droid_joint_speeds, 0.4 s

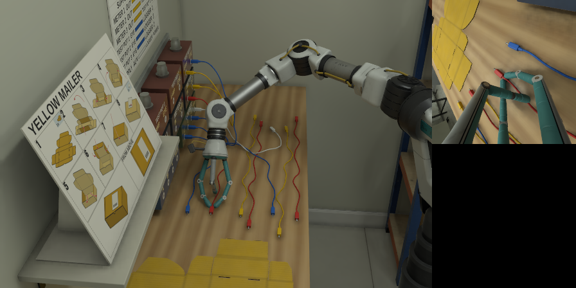R joints 105 71 -122 86 -45 49 -76, 610 -299 12, 24 57 -79, -31 -73 -62, 34, tips 0 53 154, 8 2 199, -9 3 198. Torso joints 255. Base. Camera 891 946 1038, -20 -82 -53, -97 25 -3

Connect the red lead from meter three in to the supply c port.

[0.00, 0.00, 0.00, -0.01, 0.01, 0.00, -0.01, 0.72, 0.000, 0.000, 0.000, 0.010, 0.024, 0.005, -0.004, 0.021, 0.006, -0.001, 0.000, 0.000, 0.000]
